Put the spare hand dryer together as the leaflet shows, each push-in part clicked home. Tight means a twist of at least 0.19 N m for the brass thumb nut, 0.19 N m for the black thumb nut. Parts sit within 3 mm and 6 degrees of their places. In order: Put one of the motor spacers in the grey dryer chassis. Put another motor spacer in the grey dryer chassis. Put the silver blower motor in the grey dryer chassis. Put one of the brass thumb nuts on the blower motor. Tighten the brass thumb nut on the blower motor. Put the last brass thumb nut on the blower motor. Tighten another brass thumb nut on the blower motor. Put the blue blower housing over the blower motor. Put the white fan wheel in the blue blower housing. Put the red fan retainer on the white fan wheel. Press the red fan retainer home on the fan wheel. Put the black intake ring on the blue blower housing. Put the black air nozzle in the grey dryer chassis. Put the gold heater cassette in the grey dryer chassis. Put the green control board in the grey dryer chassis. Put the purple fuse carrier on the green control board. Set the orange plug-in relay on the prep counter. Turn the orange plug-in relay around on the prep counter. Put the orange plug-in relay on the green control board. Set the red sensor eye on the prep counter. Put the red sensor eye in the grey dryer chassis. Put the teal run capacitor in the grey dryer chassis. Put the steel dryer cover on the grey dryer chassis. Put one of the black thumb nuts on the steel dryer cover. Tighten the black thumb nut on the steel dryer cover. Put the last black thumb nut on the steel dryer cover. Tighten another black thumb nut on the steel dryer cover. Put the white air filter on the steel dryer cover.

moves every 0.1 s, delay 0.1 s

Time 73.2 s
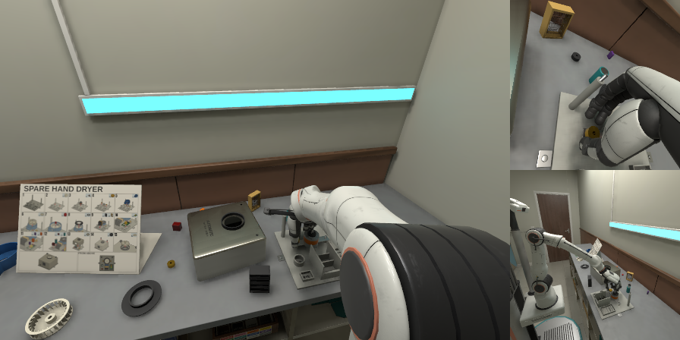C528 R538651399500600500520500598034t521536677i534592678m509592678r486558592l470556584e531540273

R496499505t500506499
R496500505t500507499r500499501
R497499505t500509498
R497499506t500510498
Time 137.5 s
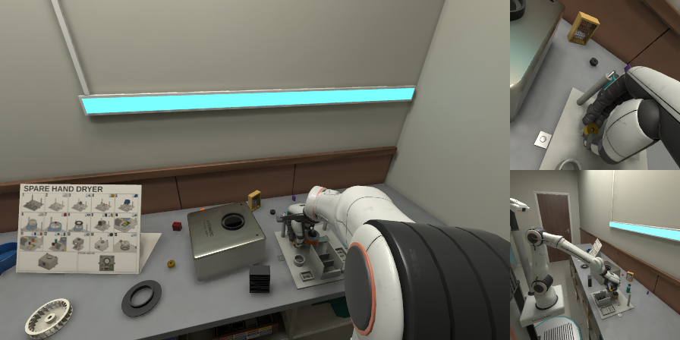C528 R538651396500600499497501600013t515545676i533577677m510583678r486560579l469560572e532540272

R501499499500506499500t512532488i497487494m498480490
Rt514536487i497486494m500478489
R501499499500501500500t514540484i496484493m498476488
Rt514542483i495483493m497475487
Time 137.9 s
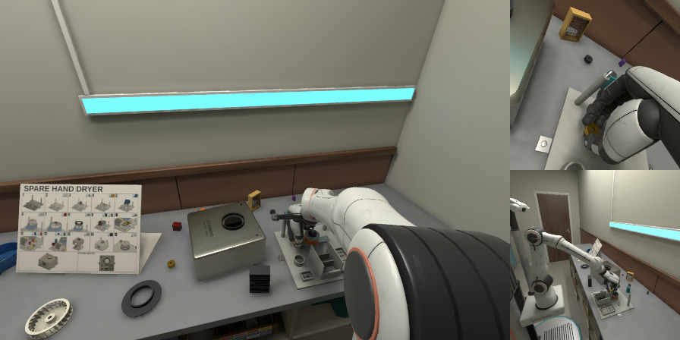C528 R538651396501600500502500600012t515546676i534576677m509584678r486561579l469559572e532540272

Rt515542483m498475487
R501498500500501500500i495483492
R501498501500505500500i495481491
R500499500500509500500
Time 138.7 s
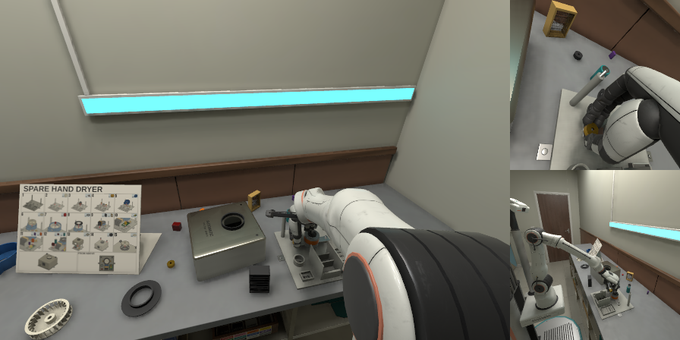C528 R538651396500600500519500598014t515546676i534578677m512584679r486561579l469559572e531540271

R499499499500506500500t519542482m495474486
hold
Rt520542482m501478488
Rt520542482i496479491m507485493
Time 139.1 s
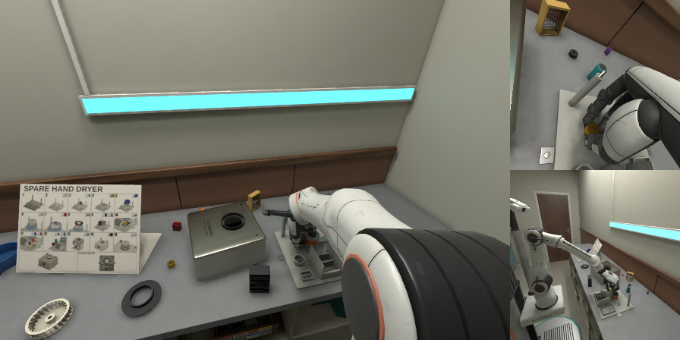C528 R538651396500600500525500597010t516546676i533578678m502578676r486561579l469559572e531540271

Rt515532488i496483493m505488494
Rt503511497i497494498m498494497
Rt497500500i498499500m494498499
Rt498499500i499500499m495499499
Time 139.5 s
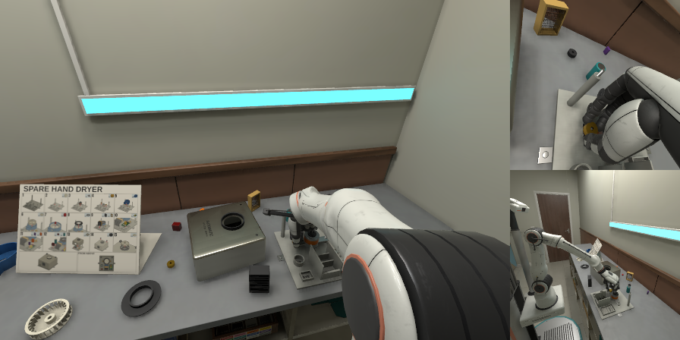C528 R539651396500600500525500597013t516545676i534580678m504580677r486561579l469559572e531540271

Rt500499499i499501499m498500499
Rt501499499i499502499m499501499
Rt503496500i500509500m500507500r500498503l501498503
Rt505496501i500511500m504511501r500498505l500498504
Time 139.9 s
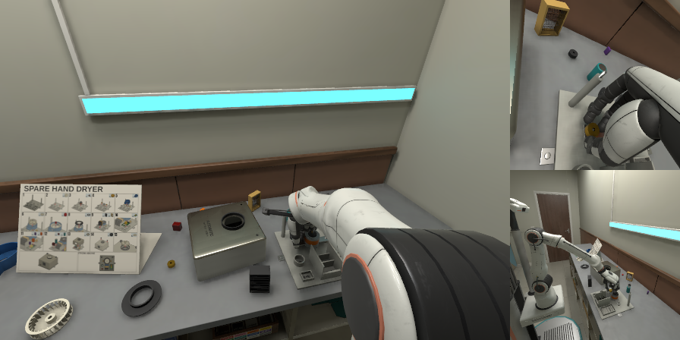C528 R538651396500600500526500597017t515543675i533582677m501581676r486561579l469559572e531540271

Rt505499501i501507500m508512501r500500507l501497508
Rt503502501i500502501m505504501r500500506l500499506
Ri500500501m503499501r500499504l500499503
Rt501501500m501498500r500500503l500500502
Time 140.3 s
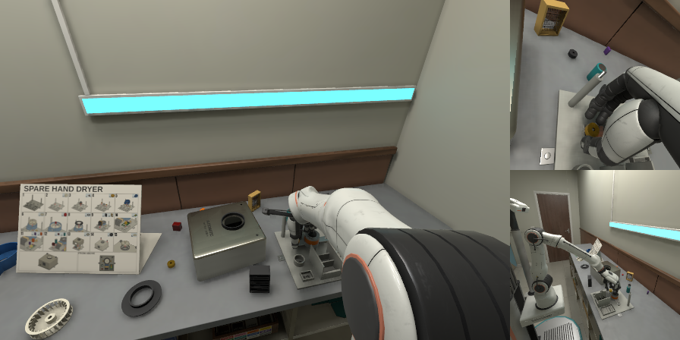C528 R538651396500600500526500597029t520541677i533591678m507592678r486559587l469556580e531540271

Rr500500503l501500502
Rt501500500m501500500l501500502
Rr499500503l501500502
R500499499500499500500r500499502l500500502
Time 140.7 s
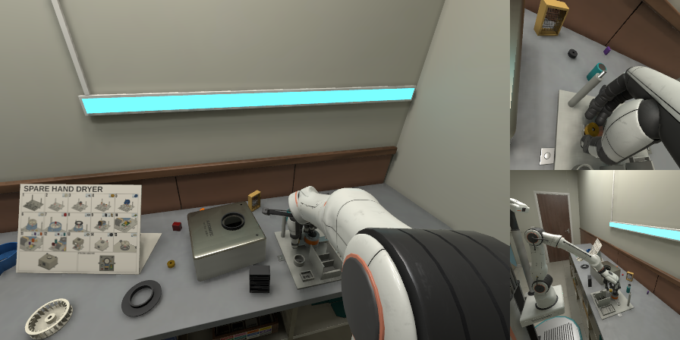C528 R538651396500600499526500597028t521542677i533591678m509591678r486559591l469556582e531540271

R500500499500495500500r500499502
R501500499500491500500l501499501
R501500499500489500500r500499501
R501499500500489500500
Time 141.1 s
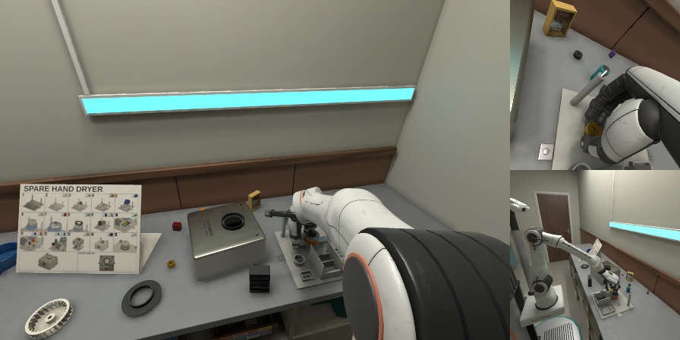C528 R538651396501600499517501599027t521542677i533591678m509591678r486558593l470555584e531540271

R500499500500489500500
R500499499500489500500
R501499499500488501500
R501500500500487501500
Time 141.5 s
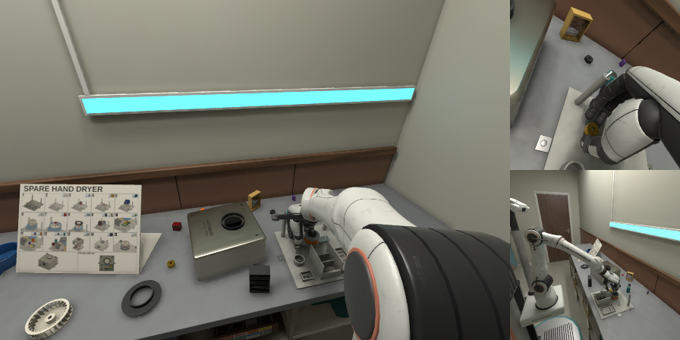C528 R538651396501600499499501600027t521542677i533591678m509591678r486557594l470555584e532540272

R501500500500486500500
R500500499500485500500
R499500499500484501500i501500500
R498500499500484500500
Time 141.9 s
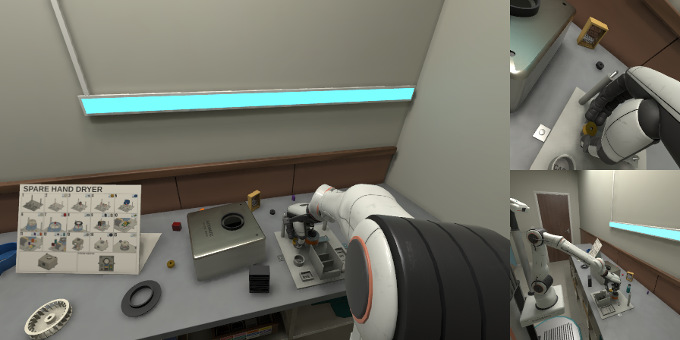C528 R539651396501600500478500597027t521542677i532589678m509591678r486557594l470555584e532540274

R498499500499486500500
R497499500499488500500i502504500
Ri502505500
Ri502507501
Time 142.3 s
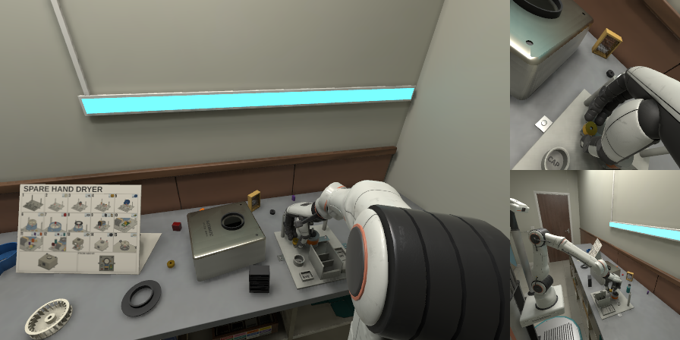C528 R539651396500600500460500592025t521542677i533586677m509591678r486557594l470555584e534540278

R498500500499499499500
Ri502509502
Ri502509501
hold
Ri501508501
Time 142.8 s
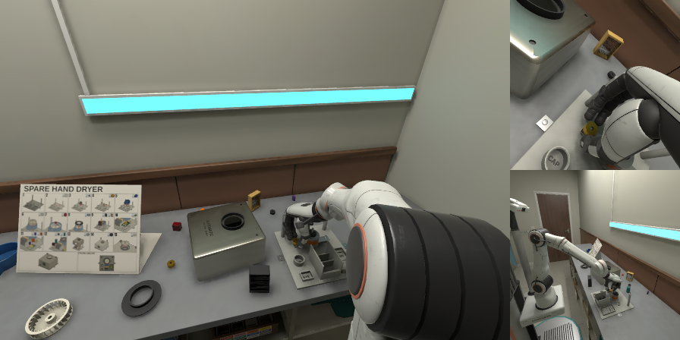C528 R539651396499600501459499591026t521542677i534588678m509591678r486557594l470555584e534541278

R499500502i501509501
hold
hold
Rt500503500i500503501m500497500
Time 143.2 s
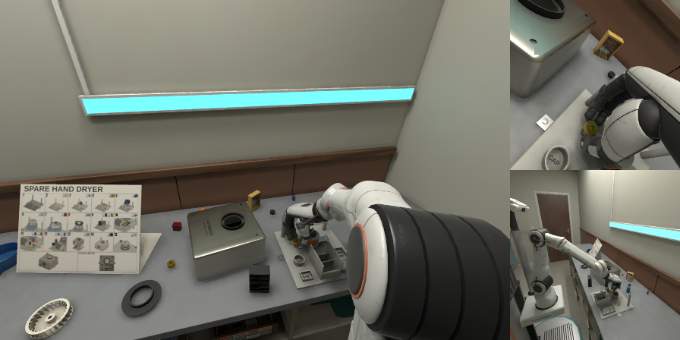C528 R539651396499600501459499591027t521542677i534590677m509591678r486557594l470555584e534541279

Rt500505500i500498501m500495500
Rt500505500i500497500m500495500
Rt500500499i500495500m500495500
Rt500501499i500495500m500495500
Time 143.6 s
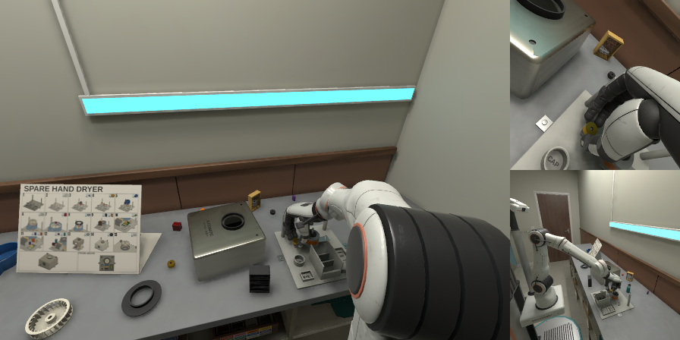C528 R539651396500600501459499591022t521543677i534587678m509586678r486557594l470555584e534541279

Ri500496500m500495500
Rt500501500i500495500m500499500
Ri500495500
Rt500502500i500499500m500498499
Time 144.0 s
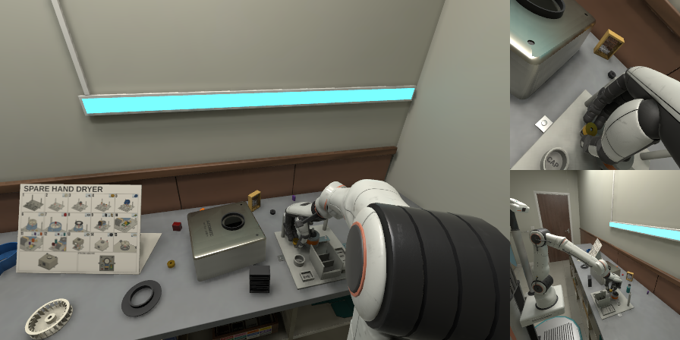C528 R539651396500600500459500591019t521542677i534582678m509583679r486557594l470555584e534541279

Rt502518495i498493497m500490496r500500498l500501499
Rt503531490i497487494m499485493r500500496l501500496
Rt503533489i497486494m499484493r500500496l501501496
Rt504534488i497485494m499483492r500500496l501501496
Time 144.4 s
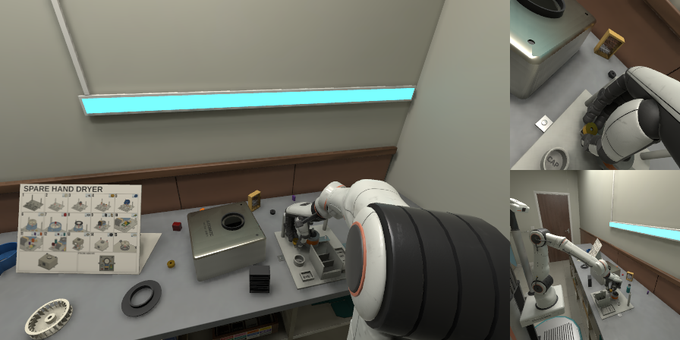C528 R539651396500600499459501591015t521544676i534580678m509581678r486557590l470556581e534541279

R500499500t504536486i496484493m499482491r500500496l501501496
Rr500501496
Rt505537486i496483493r500501496l500501497
Rt505541483i496481492m498480489r499501496l500501497
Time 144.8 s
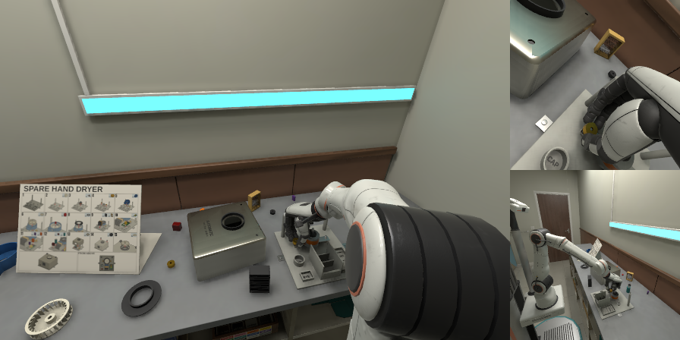C528 R539651396500600499459501591015t521544676i533580677m510581678r486558585l470557577e534541279

R500499500500501499500t506543482i496480492m498479489r499501496l500501497
R500499500500507499500r499501497l500501497
R500499500500513500500r500502498l500501498
R500499499500516500500
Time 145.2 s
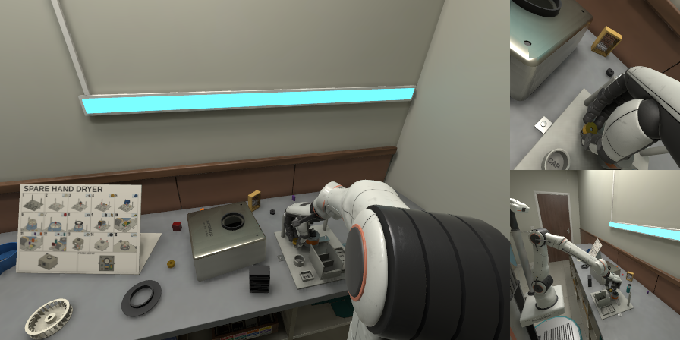C528 R539651396501600499466501594015t520545676i534580678m510581678r486559581l469558573e534540278

R500499499500517500500r500502498l500501499
R500499499500517499500
R500499500501516499500
R500499500501514499500t512542482i496482492m497476488
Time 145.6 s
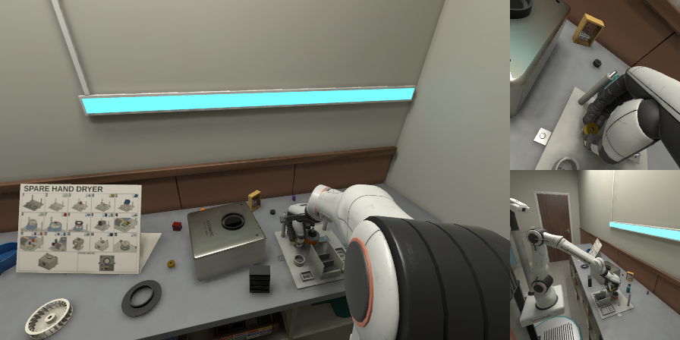C528 R539651396501600499490501599014t516545676i534578677m510583678r486561579l469560572e532540274

R501498500500511500500t513540484i496484493m497477489
R501498500500506500500t512533488i497488495m497480491r499501499
Rt513536486i496487494m498478489
Rt513540483i496485493m499477488
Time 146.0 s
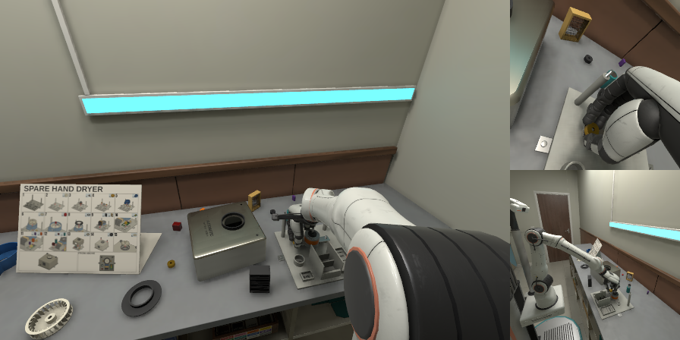C528 R538651396500600499502501600013t517546676i534577677m508583678r486561579l469560572e532540272

Rt512542482i496483493m500476488
R502498501500502500500
R501499500500506500500t512542482m497475487
R500499500500509500500i495482492
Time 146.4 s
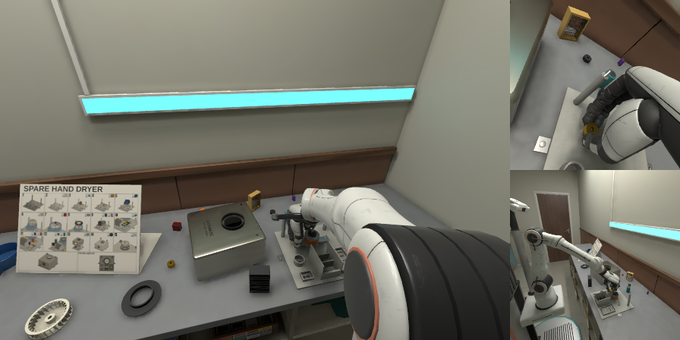C528 R539651396501600500506500600014t519545676i534578677m510583679r485561579l469560572e531540272

R500499500500511500500
R500499500500512500500m503481490
R500499501500512500500
R499499501500511500500t513542482i495480491
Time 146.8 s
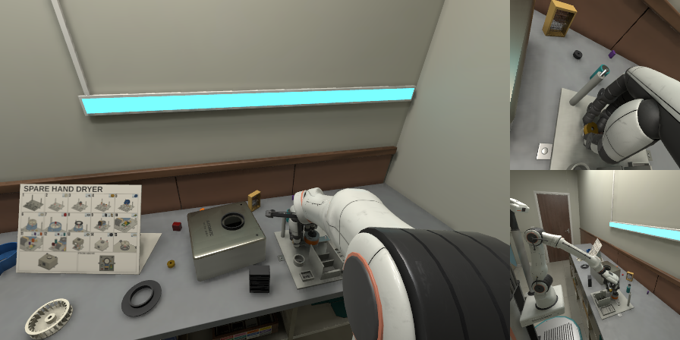C528 R539651396501600500520500598012t518546676i534580678m507579677r485561579l469560572e531540271

hold
hold
hold
R498499500499501500500t507522493i497489496m499490495
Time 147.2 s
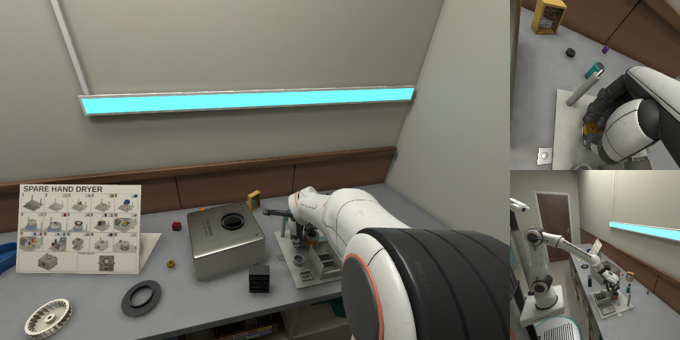C528 R539651396501600500527500596013t518546676i534580678m509580677r485561579l469560572e531540271

Rt500501500i500499500m500499500
Rt500499500i500501500m500501500
R498499500t501499500i500502500m501501500
Rt501499499i500502499m500501499
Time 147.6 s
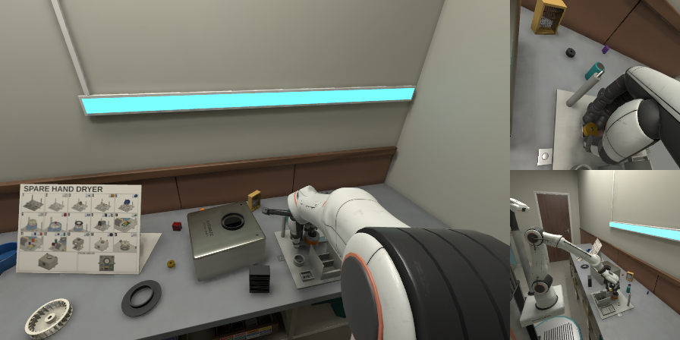C528 R539651396501600499527500596017t516543676i534581678m508582678r485561579l469560572e531540272

Rt501499499i500503499m500502499
Rt503496500i500508500m500508499r500498505l501498505
Rt505497501m500508500l500498504
Rt504499501r500497509l501497508
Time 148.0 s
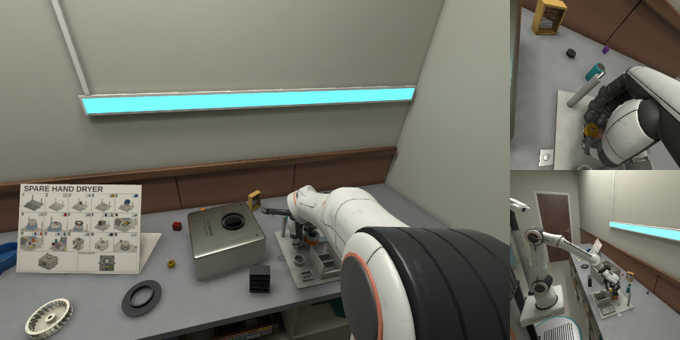C528 R539651396501600499528501596029t519539676i534589678m509590677r485559583l469558575e531540272

Rt502503500m500501500r500499506l500500505
Rm500499500r500500505l500501504
Rr500500503l501500502
Rr500500503l501500502
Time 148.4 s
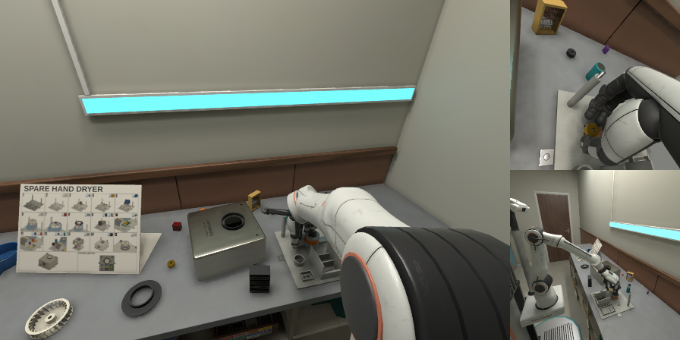C528 R539651396501600499528501596027t521542676i534590678m509591678r486558590l469557581e531540272

Rr500500503
Rr500499502l501499502
R500496499t500497500i499504500m500503500r500499502
R500490499
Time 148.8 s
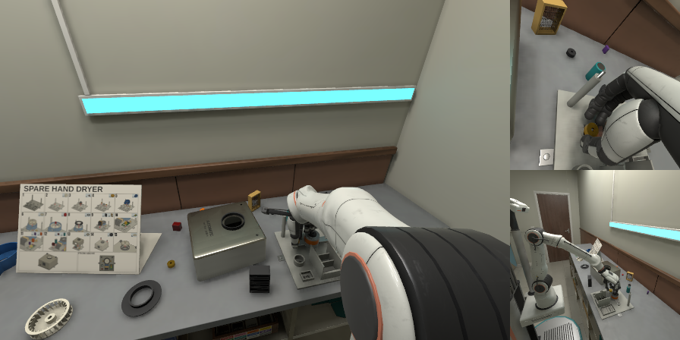C528 R539651396501600499528501596028t521542676i534590678m509591678r486557593l469556584e531540272

R499479500l500499501
R498467500
R494457499
R487452497500501500500l501500500
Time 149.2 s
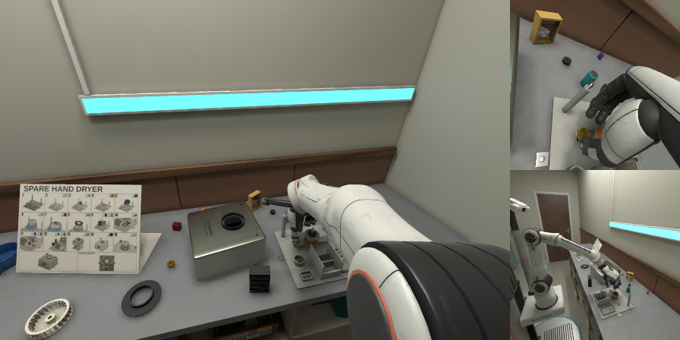C528 R537637396501600500528500596034t521539676i533594678m509594678r486557594l469555585e531539265

R477456496500502500500
R466462494500502500500
R457472492500503499500
R452483491500503499500
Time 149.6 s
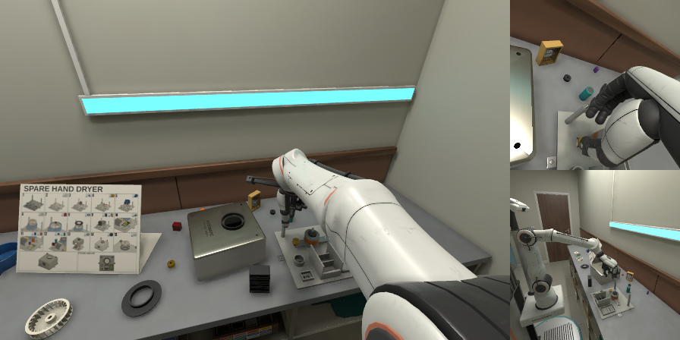C528 R526622394501600500531499595034t521539676i533594678m509594678r486557594l470555585e531539260

R449493490500503500500
R448498489500504501500
R447501489500504500500
R447502490499503500500
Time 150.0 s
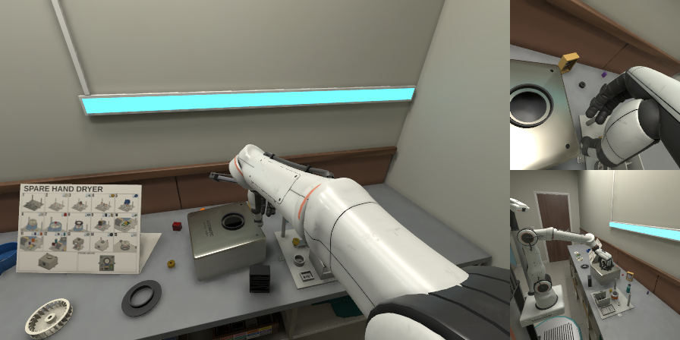C528 R501619389503600502538497593034t521539676i533594678m509594678r486557594l470555585e532539262

R447502490499503501500
R448501490500503501500
R449501489500503500500
R448501489500503500500
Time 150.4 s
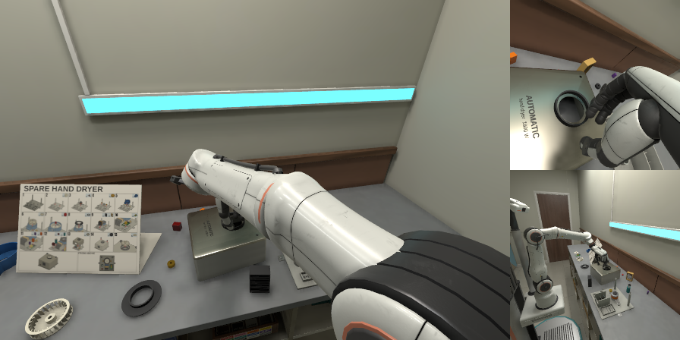C528 R481619385503600502542497591034t521539676i533594678m509594678r486557594l470555585e529539267

R448502490500504501500
R449502490500504501500
R449502490500503501500
R449503489500503501500
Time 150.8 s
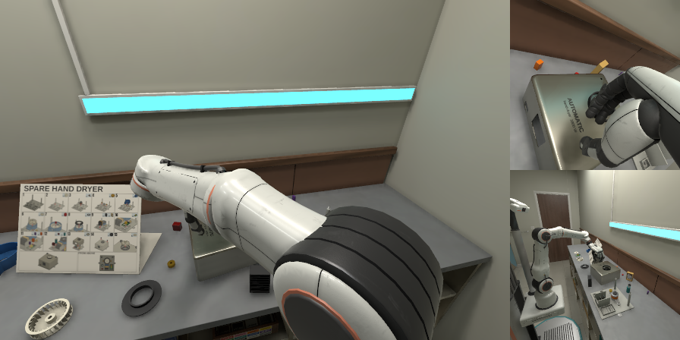C528 R458620381504600503548496588034t521539676i533594678m509594678r486557594l470555585e520541276

R450508489500503500500
R452515490500503500500
R458525492500503501500
R467535493500502501500
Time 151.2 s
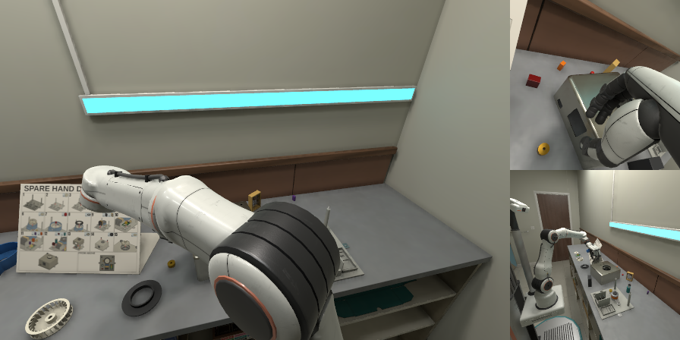C528 R434627376504600503553495585034t521539676i533594678m509594678r486557594l470555585e502547285

R476542494500501501500
R486545496
R495540497
R500529499
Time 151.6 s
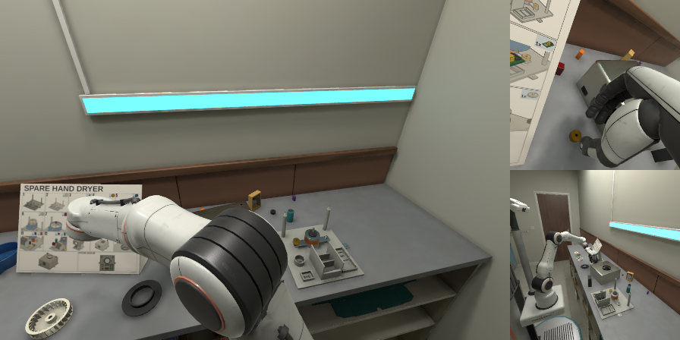C528 R426645374505600503554495584034t521539676i533594678m509594678r486557594l470555585e493552289

R502517500
R502506500
hold
hold
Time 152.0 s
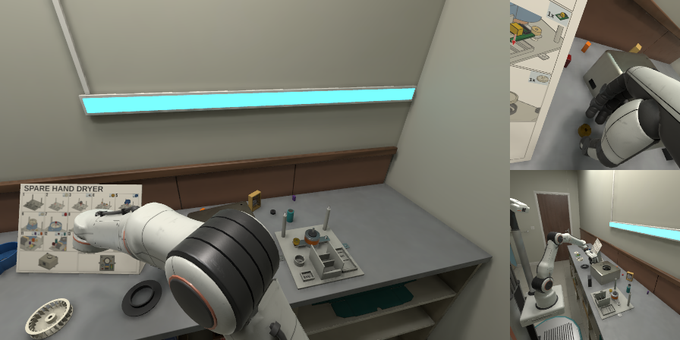C528 R426650375504600503554495584034t521539676i533594678m509594678r486557594l470555585e492552289

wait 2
R502499499
hold
R502498500
hold
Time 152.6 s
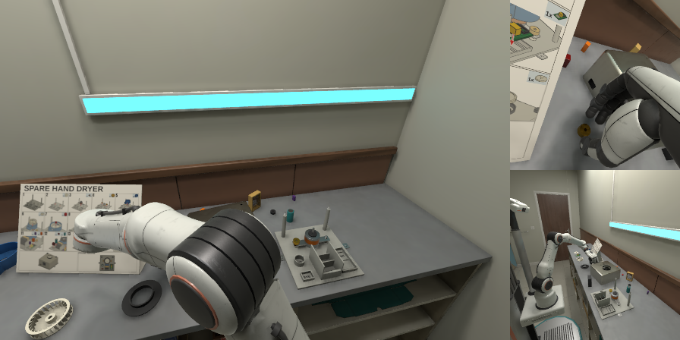C528 R426650374504600503554495584034t521539676i533594678m509594678r486557594l470555585e492552289

hold
R502505501500501500500
R503511502
R503513501
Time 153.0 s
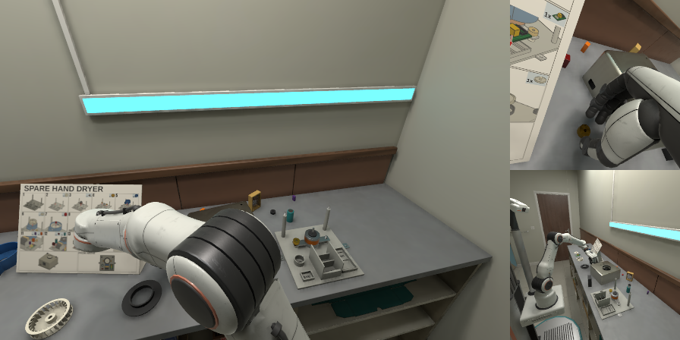C528 R426651375504600503554495584034t521539676i533594678m509594678r486557594l470555585e492552290

R502511500501500501500
R501509499
R501506499
R501503500
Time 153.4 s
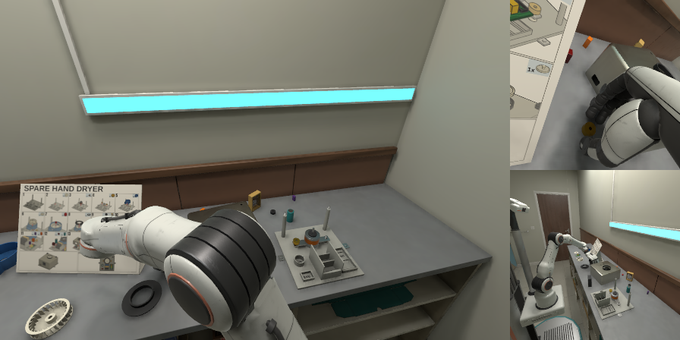C528 R427656375503600504555495584034t521539676i533594678m509594678r486557594l470555585e491553290

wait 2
Rt500502500i500498500m500498500
Rt500504500i500496500m500496500
Rm500496500
Rt500504500i500496500m500496500
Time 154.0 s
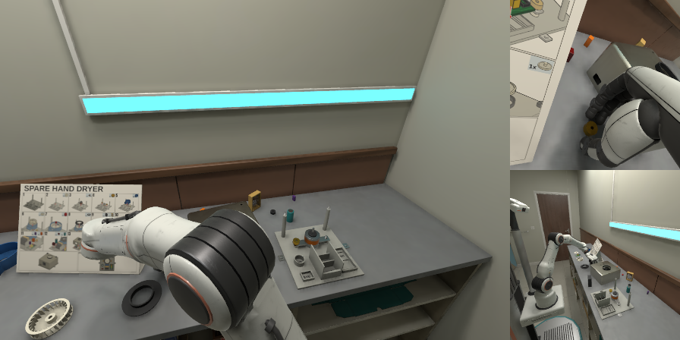C528 R427657376503600504554495584031t521539676i533592678m509592678r486557594l470555585e491553291

Rt500504500i500496500m500496500
Ri500496500m500496500
Rt500504500i500496500m500496500
Rt500504500i500496500m500496500
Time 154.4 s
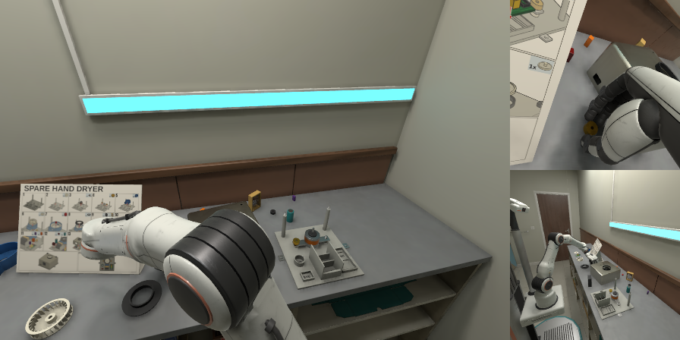C528 R427657376503600504554495584022t521543676i533587678m509587678r486557594l470555585e491553291

Rt500505500i500496500m500495500
Rt500502500i501500500m501500500
Rt501507498i500498499m500498499r500500498l500500499
Rt501513496i499496498m500495497r500500496l501500496
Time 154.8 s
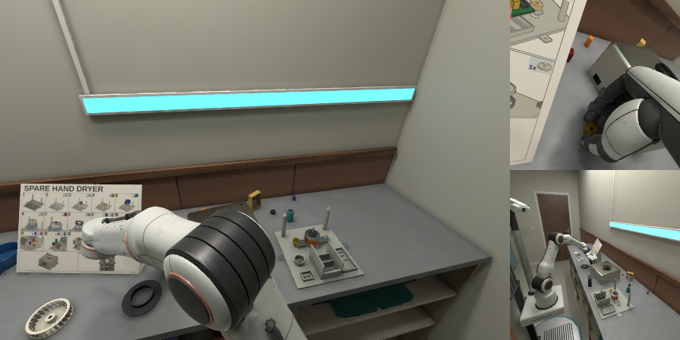C528 R427657376503600504554495584019t521544677i534584678m509584678r486557594l470555585e491553291

Rt502515496i498494498m499493497r500500496
Ri499494498r500500496l501501496
Rt501514496i499493498m500492497r500500496l501501496
Rm500493497r500501496
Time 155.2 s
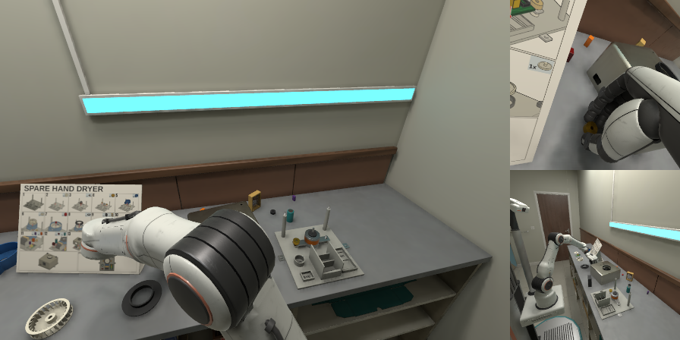C528 R427657376503600504554495584016t521546676i533584678m509584678r486557590l470556580e491553291

Rr500501496l500501497
R502499499r500501496l500501497
R502493499
R501485499r500501496l500501497
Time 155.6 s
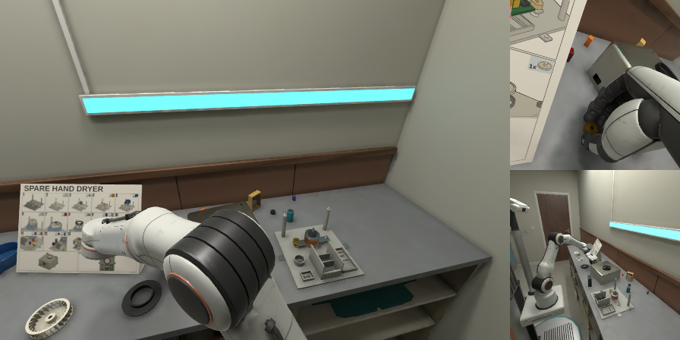C528 R427657375503600504555495584016t521546676i534584678m509584678r486558584l470557575e491553290

R501472500
R503462500500501500500
R509454499500503500500r499502499l500501499
R516451499500505500500
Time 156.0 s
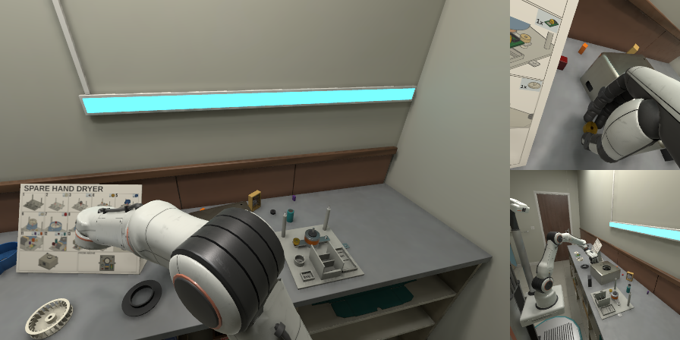C528 R427646375503600504555495583016t521546676i534584678m509584678r486558581l469558573e494551289

R527455498500507500500
R537461497499510500500r500502499
R545471497499513500500
R550481497499515499500
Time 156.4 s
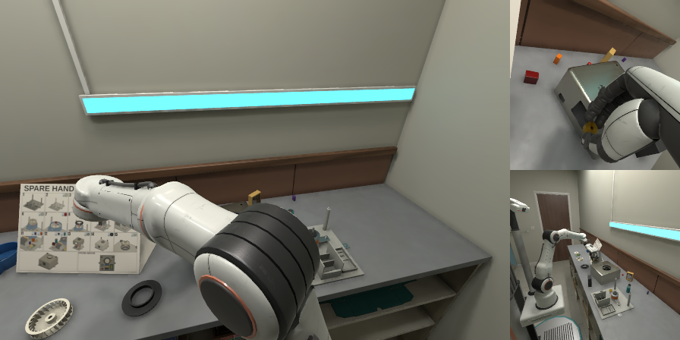C528 R438627375502600504564496577016t521546676i534584678m509584678r486560580l469559572e503546285

R554491496500516499500
R555497495500517499500
R556499495499517499500
R556499496499517499500
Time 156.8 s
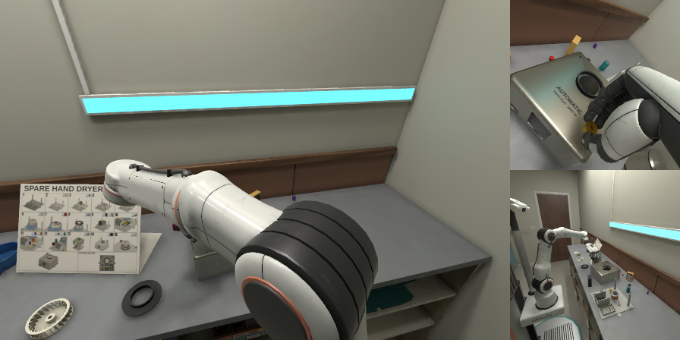C528 R460622373502600503580496560016t521546676i534584678m509584678r486561579l469559572e513543280

R556500496499516499500
R555500496499516498500
R553500496500516498500
R550500496500515498500
